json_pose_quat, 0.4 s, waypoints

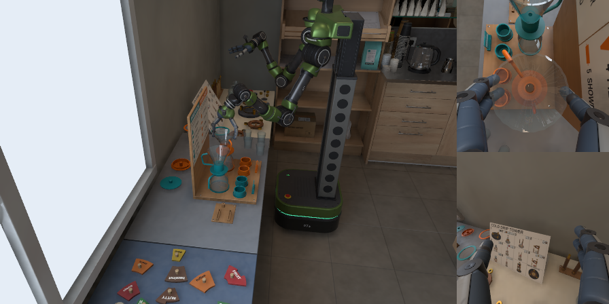R 597 -218 397, 85 40 -34, 42 -91 0, 126, tips 0 -75 146, 12 74 147, -12 74 147. L 530 617 214, 3 45 -89, 100 -8 0, 93, tips 0 53 146, 12 -60 147, -12 -54 147. Base. Camera 258 2173 1075, 13 -84 -52, -99 -15 -1
{"right": {"position": [0.597, -0.218, 0.397], "rotation": [0.123, -0.800, -0.177, -0.560], "gripper": 0.126, "thumb": [0.000, -0.075, 0.146], "index": [0.012, 0.074, 0.147], "middle": [-0.012, 0.074, 0.147]}, "left": {"position": [0.530, 0.617, 0.214], "rotation": [0.156, -0.714, -0.661, -0.169], "gripper": 0.093, "thumb": [0.000, 0.053, 0.146], "index": [0.012, -0.060, 0.147], "middle": [-0.012, -0.054, 0.147]}, "base": [0.000, 0.000, 0.000]}

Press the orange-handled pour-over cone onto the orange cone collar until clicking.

{"right": {"position": [0.597, -0.219, 0.397], "rotation": [0.124, -0.799, -0.176, -0.561]}, "left": {"position": [0.530, 0.616, 0.203], "rotation": [0.156, -0.714, -0.661, -0.170], "gripper": 0.078, "thumb": [0.000, 0.014, 0.142], "index": [0.012, -0.024, 0.147], "middle": [-0.012, -0.026, 0.148]}}
